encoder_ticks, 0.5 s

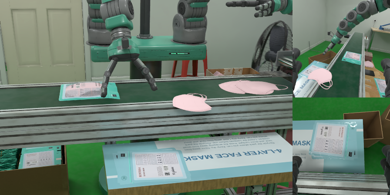R joints 16 13 -17 20 50 10 61, 807 -169 884, 50 9 -86, 10 -99 -5, 126, tips 0 -75 146, 12 74 147, -12 74 147. L joints 18 11 28 23 30 29 -29, 577 257 1088, 30 -95 -7, -95 -30 6, 126, tips 0 75 145, 12 -74 147, -12 -74 147. Camera 1744 -261 1219, -92 14 -36, 15 99 2
2231,2201,1856,2274,2612,2165,2744,126,0,-75,146,12,74,147,-12,74,147,2250,2169,2370,2308,2387,2378,1714,126,0,75,145,12,-74,147,-12,-74,147

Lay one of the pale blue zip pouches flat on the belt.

2248,2283,1821,2177,2160,2214,3283,126,0,-75,146,12,74,147,-12,74,147,2249,2170,2370,2308,2387,2378,1714,126,0,75,145,12,-74,147,-12,-74,147
